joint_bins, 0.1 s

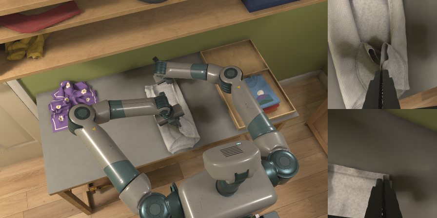R joints 88 6 -102 63 -110 85 -123, 781 -67 832, 28 -30 -91, 2 -95 32, 3. L joints 100 27 -109 121 89 -53 94, 486 -2 876, -1 -34 -94, 2 -94 34, 3. Torso joints 649. Base. Camera -108 260 2191, 47 -15 -87, -31 -95 -1

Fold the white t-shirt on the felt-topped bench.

126 124 125 124 125 128 128 0 120 134 126 128 121 134 123 9 133 128 128 128
